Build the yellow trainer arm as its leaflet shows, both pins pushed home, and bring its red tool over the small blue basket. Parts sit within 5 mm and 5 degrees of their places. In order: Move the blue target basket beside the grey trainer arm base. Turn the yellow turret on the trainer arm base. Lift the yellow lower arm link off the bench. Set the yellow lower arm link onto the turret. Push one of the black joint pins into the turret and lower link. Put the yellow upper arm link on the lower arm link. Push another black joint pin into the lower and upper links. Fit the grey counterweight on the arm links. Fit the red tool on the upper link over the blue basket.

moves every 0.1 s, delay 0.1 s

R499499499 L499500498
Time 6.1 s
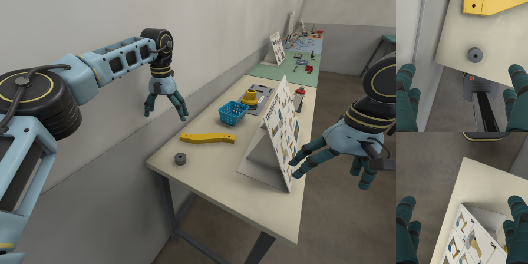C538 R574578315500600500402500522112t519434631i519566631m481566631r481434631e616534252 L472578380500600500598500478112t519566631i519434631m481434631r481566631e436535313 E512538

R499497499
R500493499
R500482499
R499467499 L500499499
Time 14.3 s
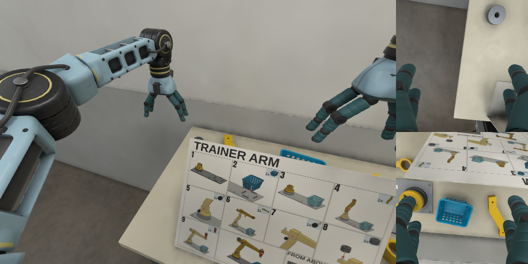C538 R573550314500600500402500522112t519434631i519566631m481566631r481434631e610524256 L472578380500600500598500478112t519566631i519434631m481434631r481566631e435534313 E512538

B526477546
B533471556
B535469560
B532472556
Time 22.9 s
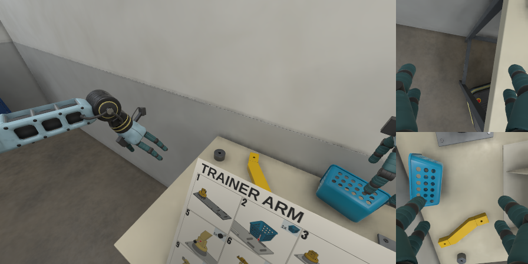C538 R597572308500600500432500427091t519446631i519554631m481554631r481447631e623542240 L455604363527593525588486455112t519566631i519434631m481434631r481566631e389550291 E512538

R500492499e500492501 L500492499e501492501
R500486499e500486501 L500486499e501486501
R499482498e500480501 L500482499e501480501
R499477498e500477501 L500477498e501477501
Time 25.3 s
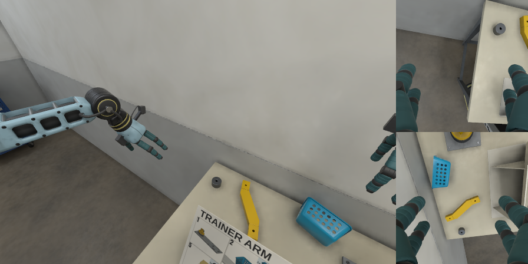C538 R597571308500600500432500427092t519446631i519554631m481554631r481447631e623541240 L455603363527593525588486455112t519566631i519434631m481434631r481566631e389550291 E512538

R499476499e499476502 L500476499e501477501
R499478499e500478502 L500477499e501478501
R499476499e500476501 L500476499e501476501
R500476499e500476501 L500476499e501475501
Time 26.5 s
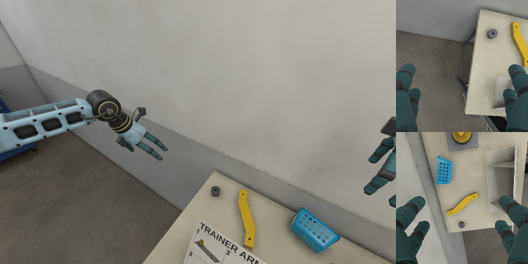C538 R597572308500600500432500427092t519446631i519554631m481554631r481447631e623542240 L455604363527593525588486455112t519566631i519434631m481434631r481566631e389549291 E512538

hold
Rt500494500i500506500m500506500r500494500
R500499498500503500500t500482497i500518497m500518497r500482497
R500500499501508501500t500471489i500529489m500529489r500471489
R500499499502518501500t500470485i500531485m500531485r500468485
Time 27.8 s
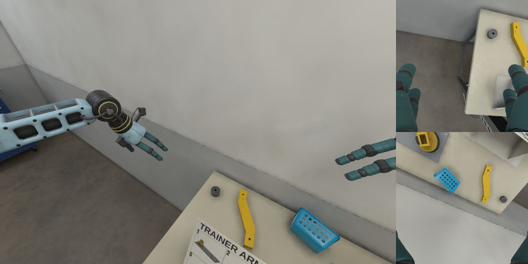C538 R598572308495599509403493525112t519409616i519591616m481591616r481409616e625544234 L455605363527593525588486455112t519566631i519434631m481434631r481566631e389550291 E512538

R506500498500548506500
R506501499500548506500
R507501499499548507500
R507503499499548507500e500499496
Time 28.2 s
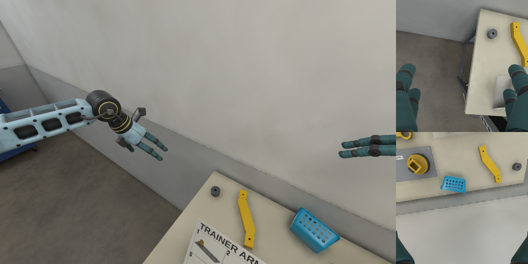C538 R601572308494599512436487576112t519409616i519591616m481591616r481409616e625545232 L455605363527593525588486455112t519566631i519434631m481434631r481566631e389550291 E512538

R507504500499548507500
R507506500498548507500
R508509501498548507500
R508512502497548506500
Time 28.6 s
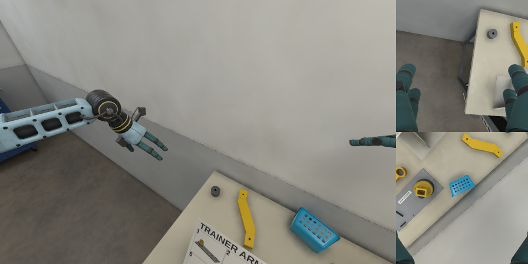C538 R603574308493599514492486599112t519409616i519591616m481591615r481409616e626545231 L455604363527593525588486455112t519566631i519434631m481434631r481566631e389549291 E512538

R508514503497548506500
R508517503497548506500
R509521504497548506500
R509525505497548506500e500501501
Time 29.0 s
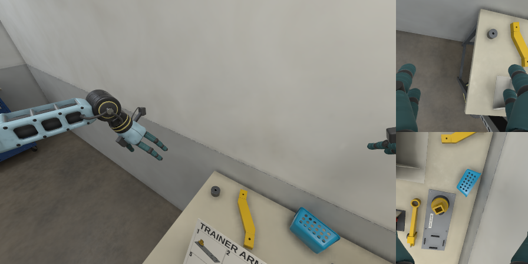C538 R607581310494599513551492586112t519409616i519591616m481591615r481409616e626547230 L455604363527593525588486455112t519566631i519434631m481434631r481566631e389549291 E512538

R508530506497549505500
R508534508497549505500
R508540509497548504500
R507546511496548504500
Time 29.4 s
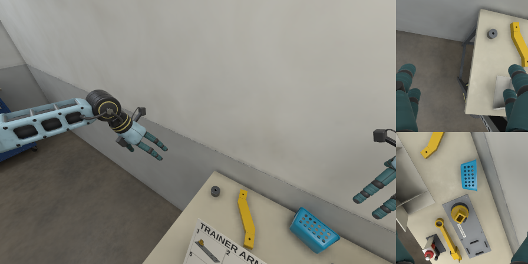C538 R610593313495599512591499541112t519409616i519591616m481591615r481409616e626548232 L455604363527593525588486455112t519566631i519434631m481434631r481566631e389549291 E512538

R507552512496548503500
R506559514496548503500
R506564515497547502500e496508523
R505568516497545501500e493508530
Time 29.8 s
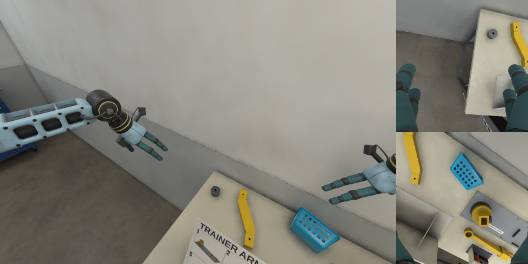C538 R612614318497600507598504481112t519409616i519591616m481591615r481409616e625551238 L455604363527593525588486455112t519566631i519434631m481434631r481566631e389549291 E512538

R504570515497543500500
R503571514497541500500
R502570512498538499500
R500563509499530499500
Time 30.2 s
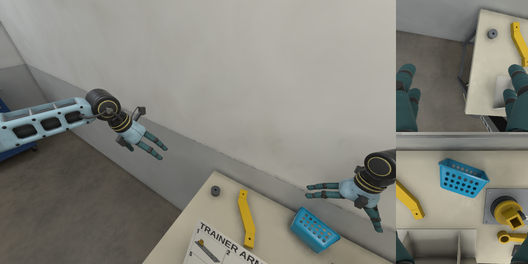C538 R614636323499600503579502439112t519409616i519591616m481591615r481409616e623554248 L455604363527593525588486455112t519566631i519434631m481434631r481566631e389549291 E512538

R499554505500522498500
R499539502500513499500e489514519
R499527500e492510512
R499514499
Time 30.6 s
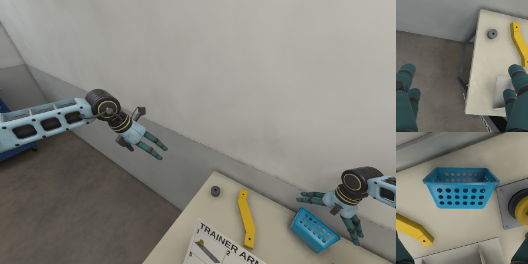C538 R614655325501600501560500420112t519409616i519591616m481591615r481409616e618563258 L455604363527593525588486455112t519566631i519434631m481434631r481566631e389549290 E512538

R499507499
R500502499
R500500499
hold
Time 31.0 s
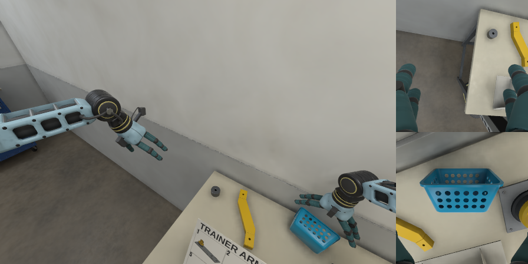C538 R614657325502600501560500420112t519409616i519591616m481591615r481409616e617564258 L455604363527593525588486455112t519566631i519434631m481434631r481566631e389549291 E512538

hold
R499501499
R499505499
R499512499500501500500
R500519499
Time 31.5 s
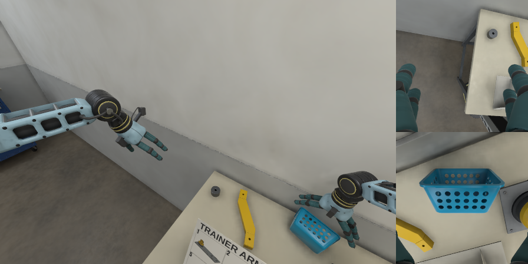C538 R614659326501600501560500420112t519409616i519591616m481591615r481409616e617565259 L455604363527593525588486455112t519566631i519434631m481434631r481566631e389549291 E512538

R500525499
R500529499
R500528499
R500525499
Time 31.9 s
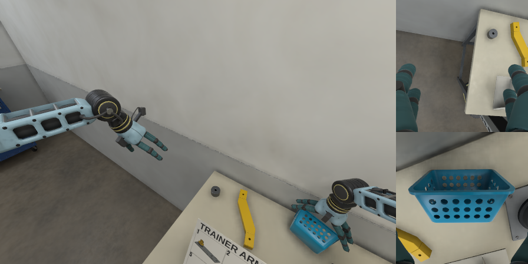C538 R614669326501600501559500420112t519409616i519591616m481591615r481409616e614570262 L455604363527593525588486455112t519566631i519434631m481434631r481566631e389549290 E512538

R500518498
R500511498
R500505499
R499502499
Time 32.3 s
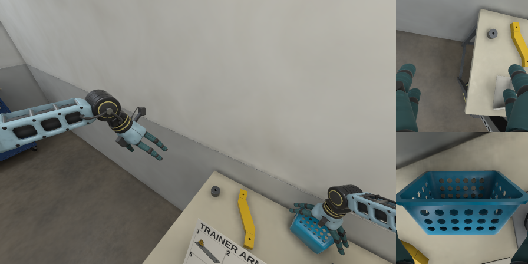C538 R614675326501600501559500420112t519409616i519591616m481591615r481409616e612574263 L455604363527593525588486455112t519566631i519434631m481434631r481566631e389549290 E512538

hold
hold
hold
Rt500512507i500487508m500487508r500512507
hold
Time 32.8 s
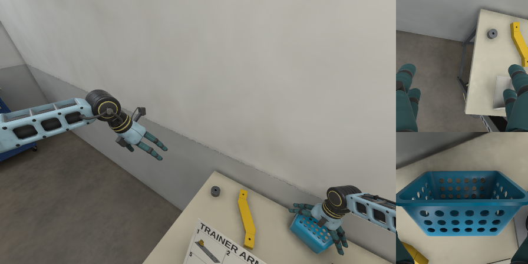C538 R614675326502600501559500420112t519411617i519589617m481589617r481411617e612574263 L455604363527593525588486455112t519566631i519434631m481434631r481566631e389549290 E512538

Rt500512507i500488508m500488508r500512508
Rt500511507i500490506m500490506r500511507
Rt500501500i500502498m500486508r500513508
Rm500486507r500514507
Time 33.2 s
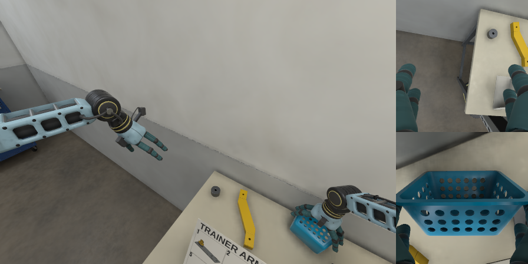C538 R614675326502600502560500420112t519422624i519581623m481575626r481426627e612574263 L455604363527593525588486455112t519566631i519434631m481434631r481566631e389549291 E512538

Rt500499499m500488505r500512505
Rt500508504i500489506m500496501r500505501
Rt500513507i500479510m500485505r500515505
Rt500518508i500472511m500475507r500524506
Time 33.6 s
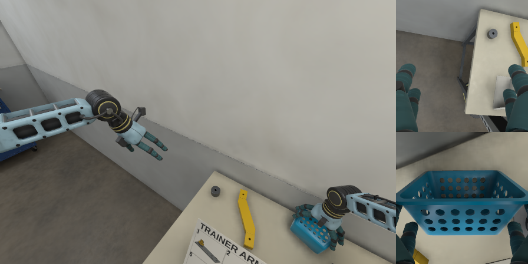C538 R614675326502600501559500420112t519422624i519580622m481571628r481431629e612574263 L455604363527593525588486455112t519566631i519434631m481434631r481566631e389549291 E512538

Rt500516507i500475510r500524506
Rm500475506
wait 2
R501498499
R501494499
R500484499e504489498
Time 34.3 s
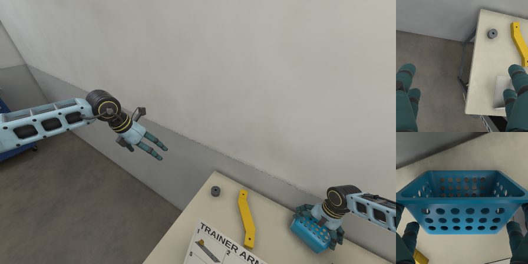C538 R614674326502600502559500420112t519424625i519578623m481569629r481432629e613573263 L455604363527593525588486455112t519566631i519434631m481434631r481566631e390549291 E512538

R499473498e508483494
R494463496500497502500t500514506i500478509r500524506e511479490
R487459495500493504500e511479489
R473461491501485507500
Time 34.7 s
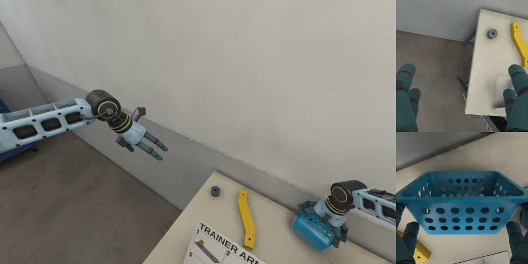C538 R613665325501600502561501421112t519424625i519578624m481569629r481432629e616566259 L455604363527593525588486455112t519566631i519434631m481434631r481566631e389549290 E512538

R462465488503476509500m500475507
R457468485506467509500
R459468484509461507500
R472465484512459502500
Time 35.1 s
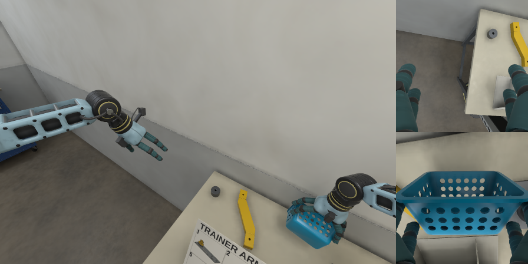C538 R602654322492600505578509439112t519424625i519578624m481569629r481432629e620562253 L455605363527593525588486455112t519566631i519434631m481434631r481566631e389550291 E512538

R486461486514460498500
R497463488513467494500t500513505i500479508m500474506r500525506
R503468490510475493500
R504479494507485495500
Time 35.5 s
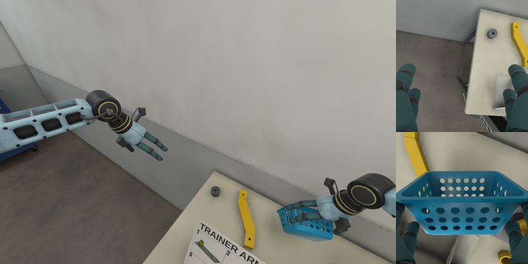C538 R595639317489598517598513488112t519424625i519578624m481569629r481432629e625558239 L455604363528593525588486455112t519566631i519434631m481434631r481566631e389550291 E512538

R503489497503492497500
hold
hold
R500499499i500480508m500473507r500526506
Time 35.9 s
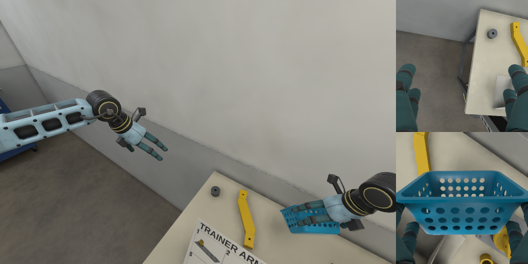C538 R596635317491598520600509499112t519424625i519578624m481569629r481432629e626558237 L455604363527593525588486455112t519566631i519434631m481434631r481566631e389550291 E512538

hold
hold
hold
hold
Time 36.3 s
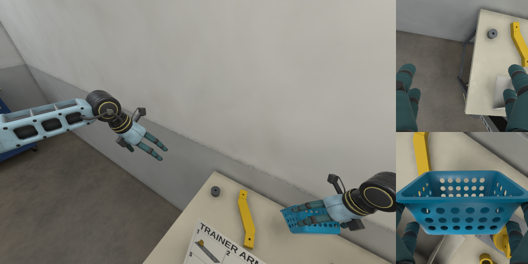C538 R596635316491598520600509499112t519424625i519578624m481569629r481432629e626558237 L455604363527593525588486455112t519566631i519434631m481434631r481566631e389550291 E512538

Rt500512505i500481507 B499494498
B497485494
B495474489
B493464485
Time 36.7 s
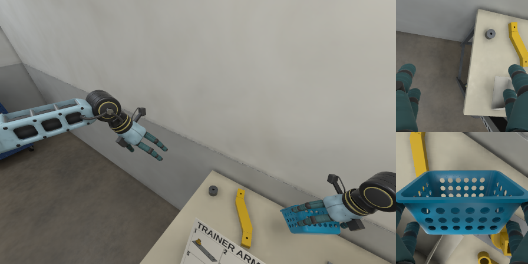C538 R597635316492598520600509499112t518424624i519578624m481569629r481432629e629558235 L456605362528593525588485455112t519566631i519434631m481434631r481566631e392549290 E512538

B492455481
B491449479
B489445477
Ri500482507m500472506r500527506 B488442476
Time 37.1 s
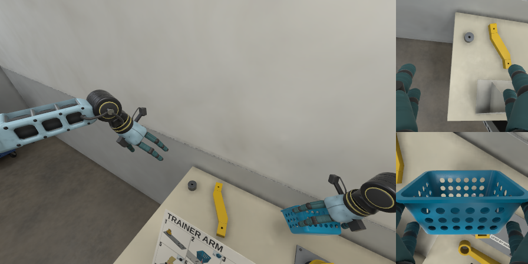C538 R597635316491598520600509499112t518424624i519578623m481569629r481432629e623558238 L455604363527593525588486455112t519566631i519434631m481434631r481566631e386549291 E512538

B489442476
B489444477
B490448478
B491453480
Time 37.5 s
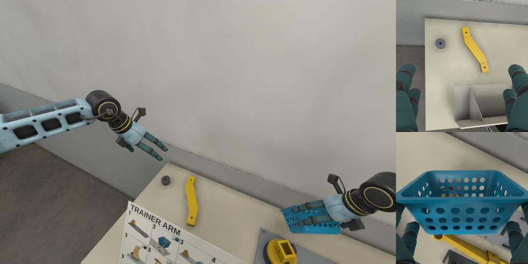C538 R596635316491598520600509499112t518424624i519578623m481569629r481432629e625558237 L454604363527593525588486455112t519566631i519434631m481434631r481566631e389550291 E512538

B493461483
B494470487
Ri500483507r500528506 B496480492
B498491496
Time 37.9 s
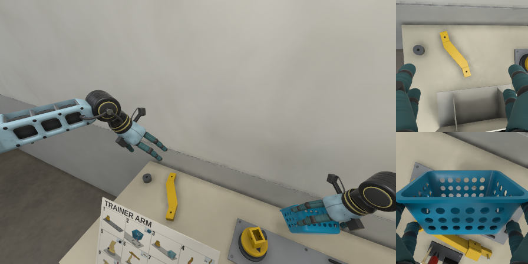C538 R595636317491598520600510499112t518424624i519578623m481569629r481432629e624558238 L454604363527593525588487455112t519566631i519434631m481434631r481566631e387550291 E512538

B500494498
B501488495
B501477491
B500467486
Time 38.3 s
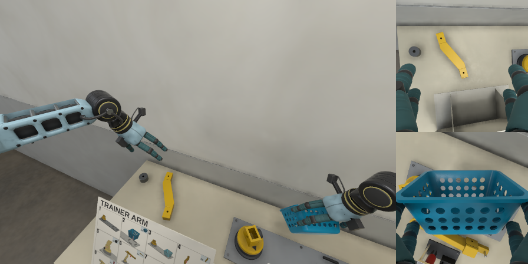C538 R598634316492598520600508499112t518424624i519578623m481569629r481432629e630558236 L456605363528593525588485455112t519566631i519434631m481434631r481566631e393549290 E512538

B500458483
B500451480
Rt500511505i500484507m500471507r500529506 B500446478
B500443477
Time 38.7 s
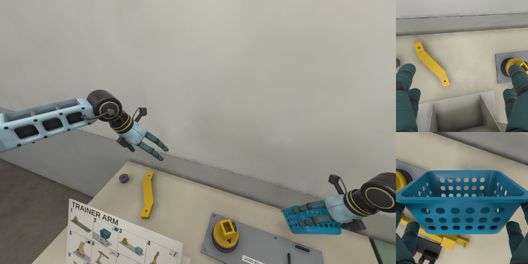C538 R597635316491598520600509499112t518424624i519578623m481569629r481432629e623558238 L455604363527593525588486455112t519566631i519434631m481434631r481566631e386549291 E512538

B500442477
B500443477
B500447478
B500452480
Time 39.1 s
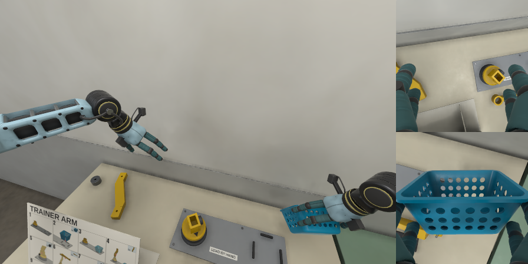C538 R596635316491598520600509499112t518424624i519578623m481569629r481433630e625558236 L455604363527593525588486455112t519566631i519434631m481434631r481566631e389550291 E512538

B500458483
B500466486
Rt500510505i500485507m500470507 B501477490
B501487495
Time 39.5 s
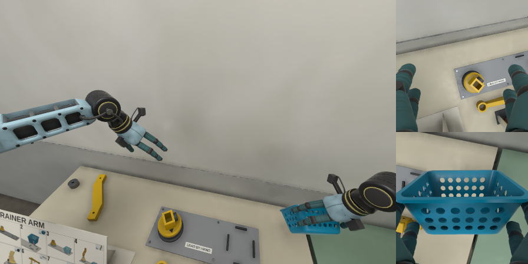C538 R595636317491598520600510499112t518424625i519578623m481569629r481433630e624558237 L454604363527593525588487455112t519566631i519434631m481434631r481566631e387550291 E512538

hold
hold
hold
hold
